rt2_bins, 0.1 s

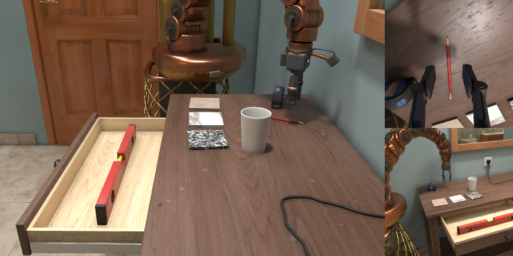R 562 323 880, 0 0 -100, 88 -47 0, 42. Camera 1562 37 1230, -91 -1 -41, -1 100 0

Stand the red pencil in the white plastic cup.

0 128 129 127 127 128 129 144
